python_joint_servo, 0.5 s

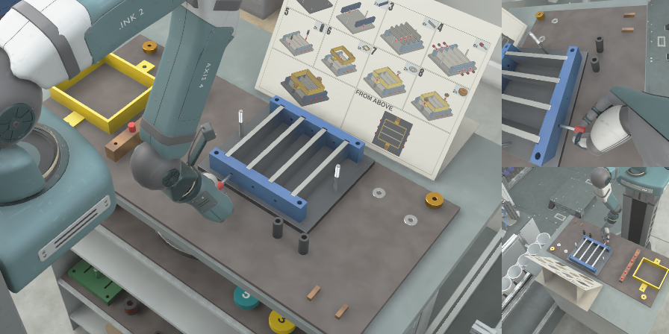R joints 8 73 135 -57 110, 405 -19 43, 65 49 -59, -3 -75 -66, 2, tips 15 34 124, 16 57 125, 7 45 63. Torso joints 876. Base. Camera -243 -622 1079, 52 42 -74, 63 -78 0
arm.servo_j([0.133, 1.266, 2.353, -1.003, 1.914])
arm.gripper.move(0.002)
arm.move_thumb(0.015, 0.034, 0.124)
arm.move_index(0.016, 0.057, 0.125)
arm.move_middle(0.007, 0.045, 0.063)
torso.move(0.876)
base.move(0.000, 0.000, 0.000)

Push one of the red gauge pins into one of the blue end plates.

arm.servo_j([0.129, 1.261, 2.344, -0.989, 1.917])
arm.gripper.move(0.000)
arm.move_thumb(0.016, 0.048, 0.119)
arm.move_index(0.018, 0.044, 0.120)
